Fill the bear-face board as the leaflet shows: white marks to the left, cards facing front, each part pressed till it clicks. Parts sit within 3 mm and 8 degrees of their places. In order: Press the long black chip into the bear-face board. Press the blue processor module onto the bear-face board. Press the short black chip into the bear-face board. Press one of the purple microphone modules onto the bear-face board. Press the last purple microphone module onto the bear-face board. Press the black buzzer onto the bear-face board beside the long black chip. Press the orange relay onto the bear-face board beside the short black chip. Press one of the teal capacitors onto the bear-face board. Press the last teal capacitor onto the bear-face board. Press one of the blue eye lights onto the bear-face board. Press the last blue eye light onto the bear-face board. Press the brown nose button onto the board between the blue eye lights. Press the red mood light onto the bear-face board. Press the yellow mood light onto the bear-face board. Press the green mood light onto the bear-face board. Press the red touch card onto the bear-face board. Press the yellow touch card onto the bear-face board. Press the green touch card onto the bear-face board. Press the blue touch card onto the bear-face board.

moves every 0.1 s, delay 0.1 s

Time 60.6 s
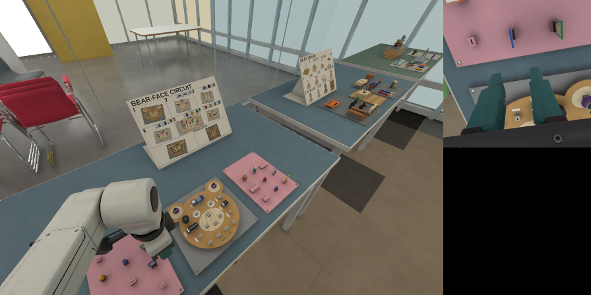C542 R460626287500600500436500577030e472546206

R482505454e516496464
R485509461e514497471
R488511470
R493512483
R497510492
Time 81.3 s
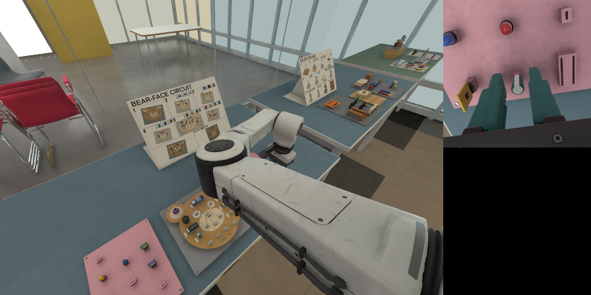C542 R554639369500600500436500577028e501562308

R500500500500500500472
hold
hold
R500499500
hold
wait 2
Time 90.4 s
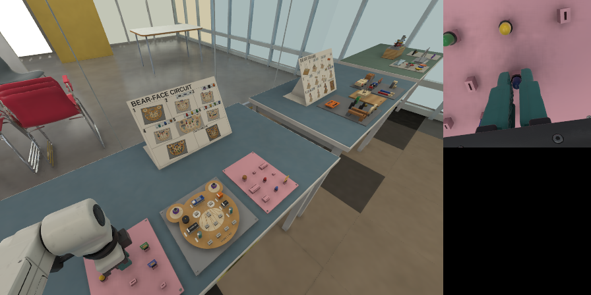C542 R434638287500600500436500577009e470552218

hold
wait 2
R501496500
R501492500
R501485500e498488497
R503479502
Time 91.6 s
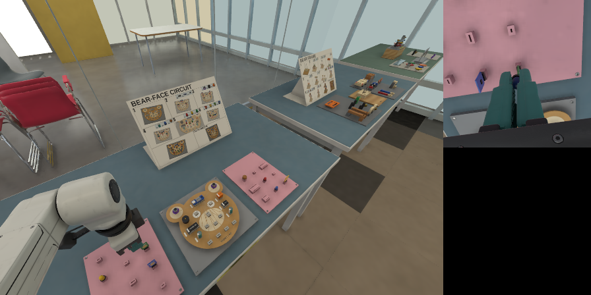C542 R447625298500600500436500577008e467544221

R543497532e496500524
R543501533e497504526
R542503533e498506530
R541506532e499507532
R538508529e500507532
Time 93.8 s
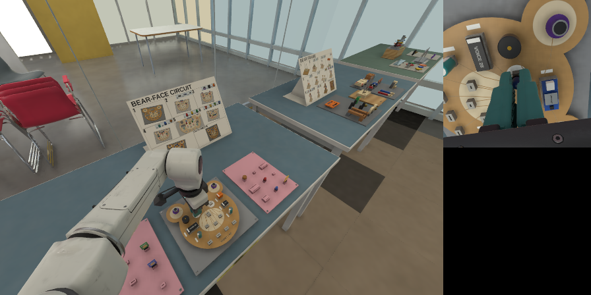C542 R479636323500600500436500577008e467553245

hold
hold
R500501500500500500510
R500500500500500500509
R500499500
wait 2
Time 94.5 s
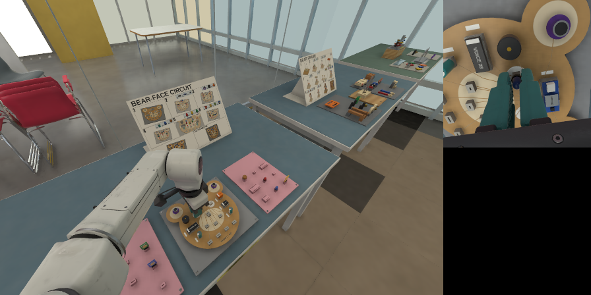C542 R479636323500600500436500577017e467553245

hold
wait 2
R500494500
R501488500500500500508
R505483501
R512481504e497486504
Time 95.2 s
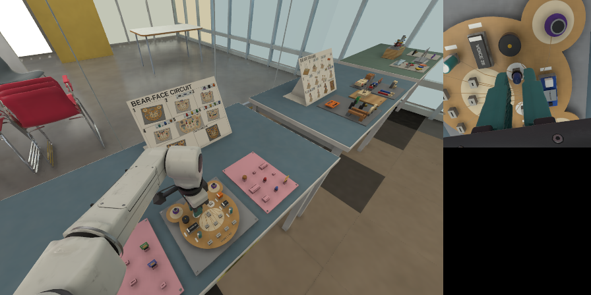C542 R480632323500600500436500577017e466551245

R525482509
R538486513
R547490516
R550492517
R552495518e508502537
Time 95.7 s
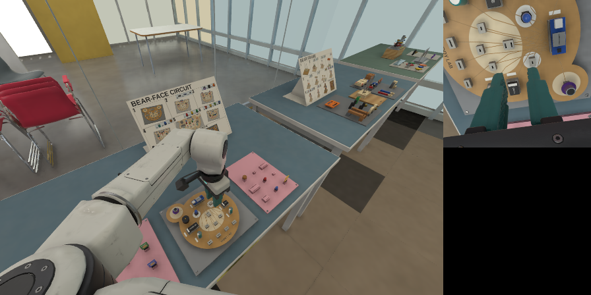C542 R499625330500600500436500577025e467549256

R552497518e510502539
R553499518500500500500e513505541
R552500518e516508541
R552501518e520509542
R552503518e523508542
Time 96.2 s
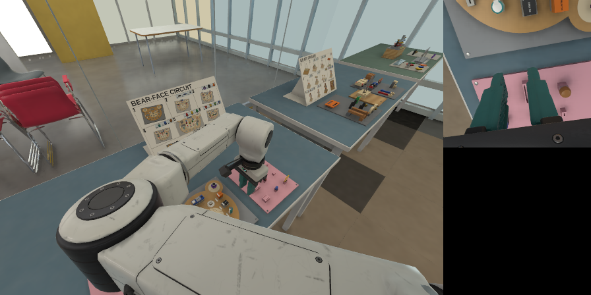C542 R527624340500600500436500576025e475551278

R551506517
R549508516
R542510514
R533512511
R519512507
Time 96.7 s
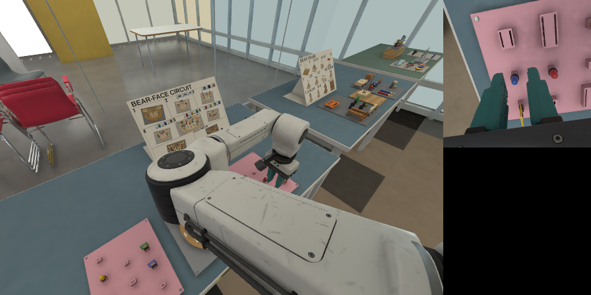C542 R550629348500600500436500576025e488557296

R508511503
hold
R500502500
hold
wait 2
R500507499e501500501
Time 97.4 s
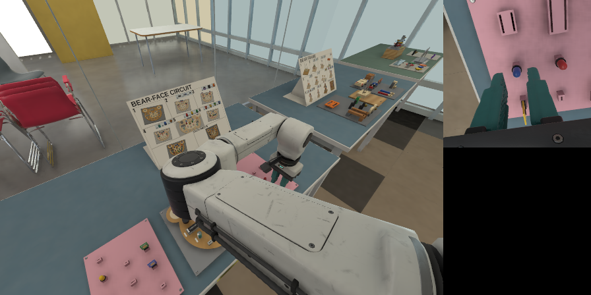C542 R552632349500600500436500576025e489560297

R500514499
R500515500
R500512500
hold
R500502500
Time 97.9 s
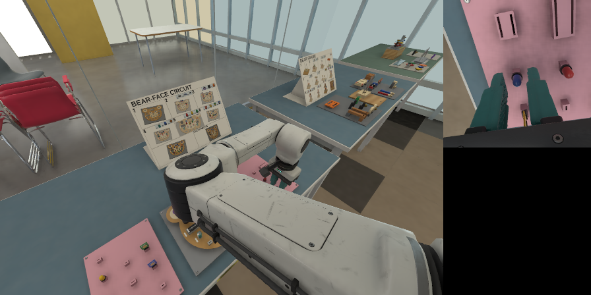C542 R552638349500600500436500577025e490562297

hold
R500500500500500500475
hold
hold
hold
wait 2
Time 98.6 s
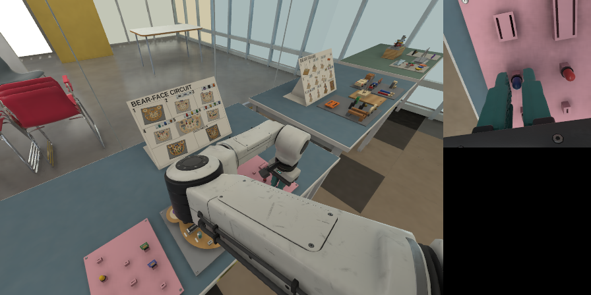C542 R552639349500600500436500577010e490562297

hold
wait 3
R500496500
R500491500
R498484499
R494479498
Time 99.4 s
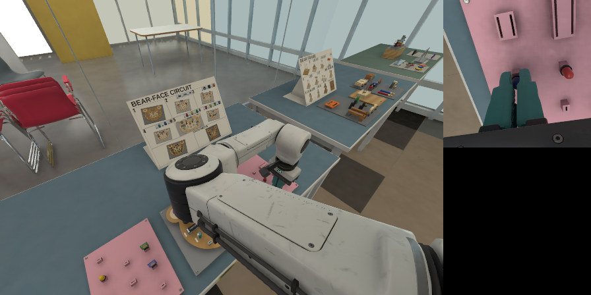C542 R552636349500600500436500577008e489560297

R481479495
R466482491e478485479
R454486488e473486469
R449490487e473487464
R446494486e475489461
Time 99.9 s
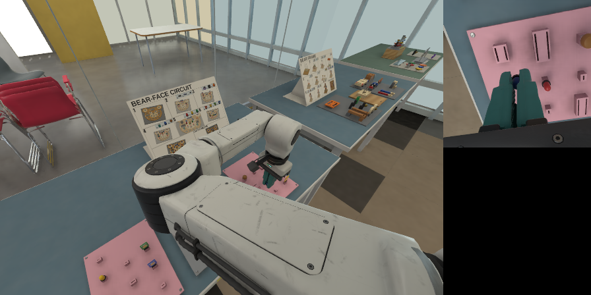C542 R536627345500600500436500577008e478553284

R445497486e478490461
R445499486
R445501486
R446504486
R449507486
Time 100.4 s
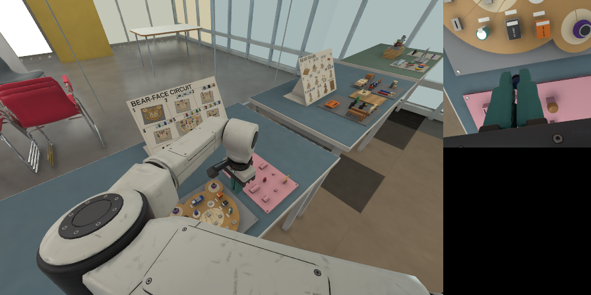C542 R507626337500600500436500577008e469550264

R458510489e494498477
R469513492
R483513496
R494512498
R499507500
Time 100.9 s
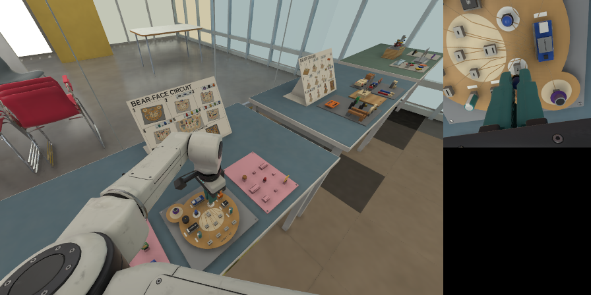C542 R491632333500600500436500577008e468552256

hold
hold
R501500500
R501501500
R501503500
R500504500
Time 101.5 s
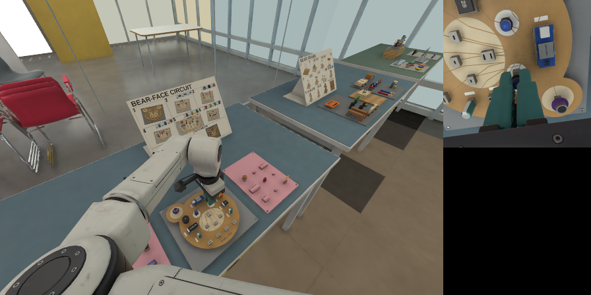C542 R491634333500600500436500577008e468553256

R500505500
R500506500
R500507500
R500507500
R500507500
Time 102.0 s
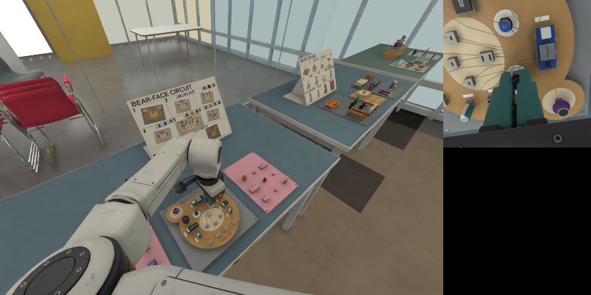C542 R491636333500600500436500577008e468554257

hold
hold
R500501500500500500510
R500500500500500500509
R500499500
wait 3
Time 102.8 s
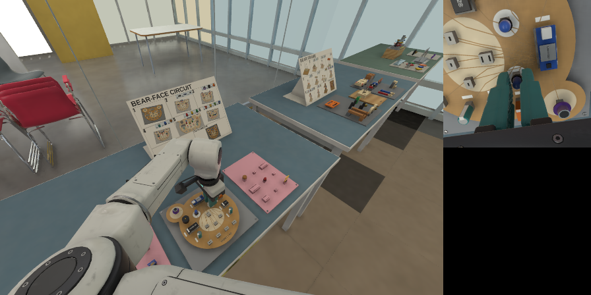C542 R491636333500600500436500577017e469554257

hold
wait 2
R500494499
R500488500500500500516
R503483503
R509483507
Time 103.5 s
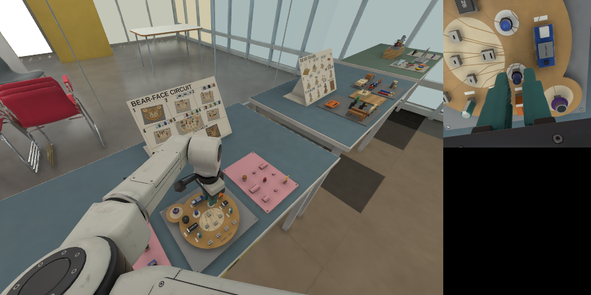C542 R491632333500600500436500576017e468552257

R520485517e503493521
R530489526e507495533
R538494532e512499541
R541497535e517502546
R542500536e520503546
